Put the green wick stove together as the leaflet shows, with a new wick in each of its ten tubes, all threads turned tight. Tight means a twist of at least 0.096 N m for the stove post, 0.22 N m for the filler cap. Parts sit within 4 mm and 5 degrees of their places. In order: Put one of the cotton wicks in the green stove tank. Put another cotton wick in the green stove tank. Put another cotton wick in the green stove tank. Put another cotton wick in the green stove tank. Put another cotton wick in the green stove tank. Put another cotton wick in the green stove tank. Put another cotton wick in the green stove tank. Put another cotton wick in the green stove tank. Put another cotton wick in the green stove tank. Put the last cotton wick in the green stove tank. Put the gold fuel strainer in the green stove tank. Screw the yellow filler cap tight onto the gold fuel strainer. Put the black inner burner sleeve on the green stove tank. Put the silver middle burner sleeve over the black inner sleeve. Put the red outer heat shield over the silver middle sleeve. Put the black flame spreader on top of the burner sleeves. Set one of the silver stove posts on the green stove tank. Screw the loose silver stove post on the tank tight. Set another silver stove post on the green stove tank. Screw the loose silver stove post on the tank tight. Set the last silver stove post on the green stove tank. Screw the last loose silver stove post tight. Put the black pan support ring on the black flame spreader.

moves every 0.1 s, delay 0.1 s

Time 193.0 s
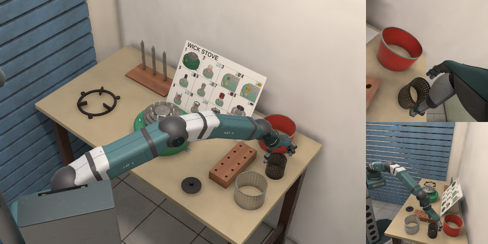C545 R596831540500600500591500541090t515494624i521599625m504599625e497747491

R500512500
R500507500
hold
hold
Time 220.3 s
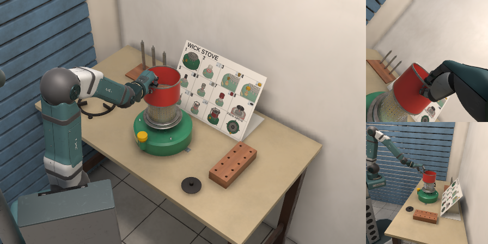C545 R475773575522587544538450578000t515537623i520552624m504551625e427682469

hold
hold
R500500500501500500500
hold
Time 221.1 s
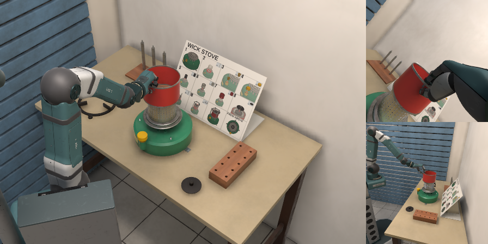C545 R475773575522587545538450578000t515537623i520552624m504551625e427682470

hold
R499504500502499498500
R498508499503499497500
R498516499
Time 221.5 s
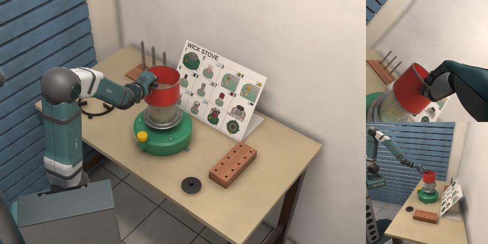C545 R475775575524585547536448577000t515537623i520552624m504551625e428682471

R499522499501500499500
R500528500t500512496i500491497m501493496
R500530500
R500530500
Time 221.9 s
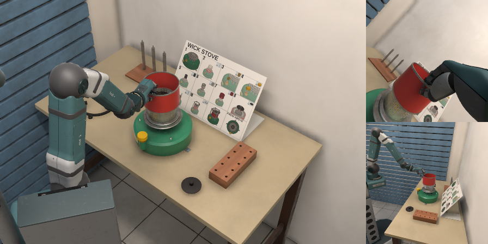C545 R475785575524585547536447577000t515537624i521552625m505551625e432685480

R500528500
R500523500
R500517499
R500511499
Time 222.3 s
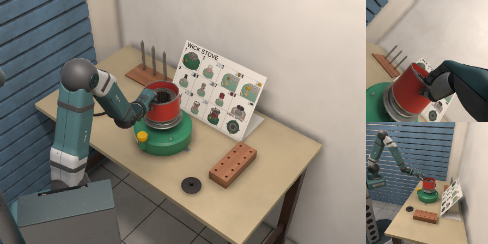C545 R475795575524585547536447577000t515537624i521551625m505551625e436689488

R500508500
R500506501
R501505502
R501504501t501513496
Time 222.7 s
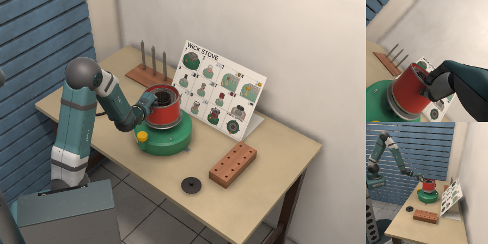C545 R475798575524585547536447577000t515537624i521551625m505551625e438690491

R500504500t501510497i499494497m500495497
R499503499t500503499i500498499m500499499
R499501498t500499500i500501500m500501500
R499500498t500497500i500503500m500504500
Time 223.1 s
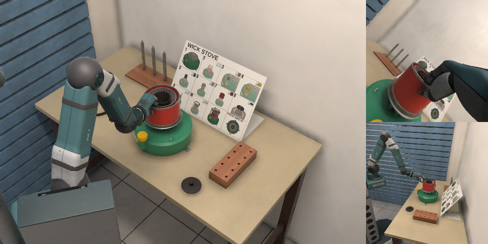C545 R475800575524585547536447577001t515536624i522553625m505552625e438691492

R498500498t500496500i500504500m500504500
hold
R499498499t500501500m500502500
R500491500
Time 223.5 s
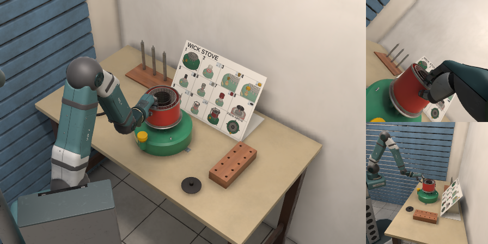C545 R474799575524585547536447577009t515532624i522557625m505556625e438690492

R500484500
R500481499
R500482499i500502500m500503500
R500489500t500499500i500503500m500504500
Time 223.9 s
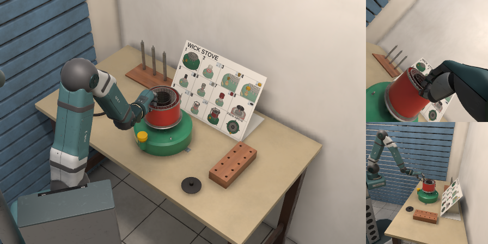C545 R474793574524585547536447577007t515534624i522557625m505557625e435687486

Rm499503500
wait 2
Ri500501500
Rt499495501i499507502m500498498
Rt499481503i498522503m501487486
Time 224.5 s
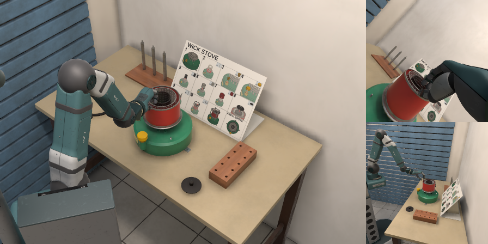C545 R474792574524585547536447577012t515533624i521561625m504559624e435687485

Rt500467502i497534501m501483468
Rt500463499i495536497m501488459
Rt501471496i496526495m501497467
Rm501501482
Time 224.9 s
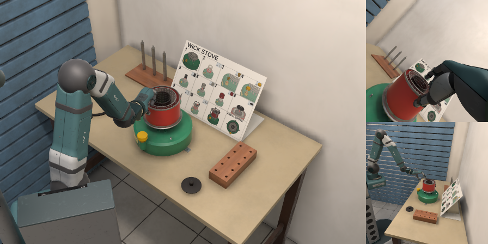C545 R474792574524585547536447577062t515495625i517601625m505543582e435687485

Rm501500492
Rt500497499i499501500
hold
hold
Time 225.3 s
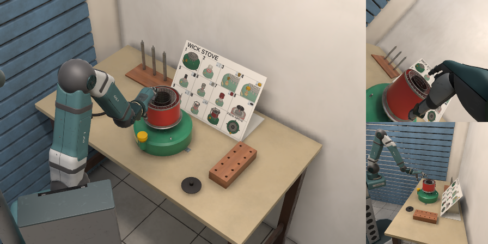C545 R474792574524585547536447577071t515488623i516606623m506543575e435687485

hold
R505502494498502501500t500510502i500494502
R511505486496504502500t500517502i500489502
R519509476493507504500t500516501i500489501
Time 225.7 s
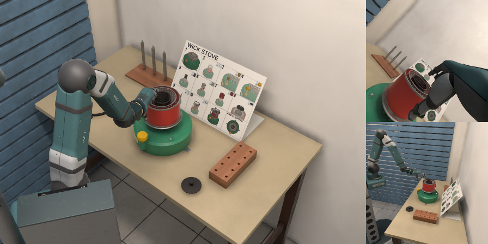C545 R476792573524586546538448577065t515492624i515603625m506543574e435686484

R526513468491509505500t500511500i500488500
R530515462490511506500t500510500i500490500
R532516459489512507500t500514500i500488500
R534516458489513508500t500513500i500489500
